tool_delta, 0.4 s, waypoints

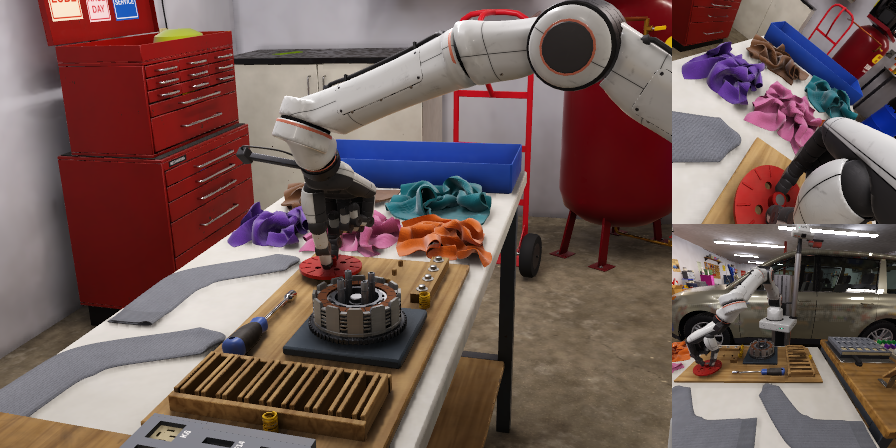R -29 455 1252, 0 100 1, 34 -1 94, 4, tips 21 49 176, 23 85 178, 9 62 96, -14 58 85, -30 58 77. Base. Camera 506, -1 30 95, 100 4 0

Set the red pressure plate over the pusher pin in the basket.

R500500489500500500496t503524492i504478492m500501494r499501495l500501496 B500500500
